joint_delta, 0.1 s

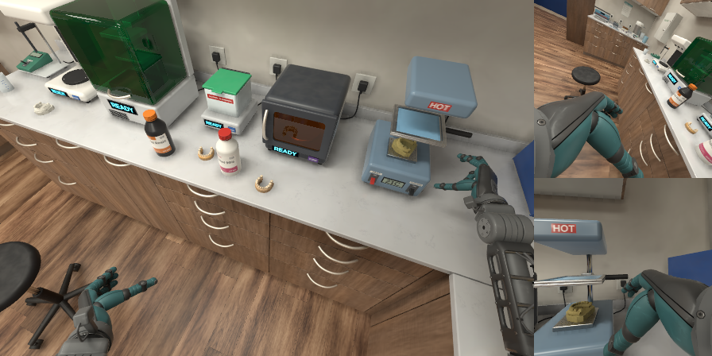R joints -14 29 38 100 22 -26 48, 492 -686 180, 78 -6 -62, 34 -80 50, 94, tips 15 -8 124, 24 101 126, 6 101 125, -10 40 66. L joints -11 24 -10 137 -2 -72 107, 484 212 167, 60 -56 -58, -53 -82 24, 96, tips 15 12 123, 21 -106 124, 4 -106 125, -13 -107 122. Torso joints 489. Camera 231 -24 733, 59 -20 -78, -32 -95 0

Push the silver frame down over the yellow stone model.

R500524492492461523465501t500500500i500500500m500500500r500500500 L500499499500499500500500
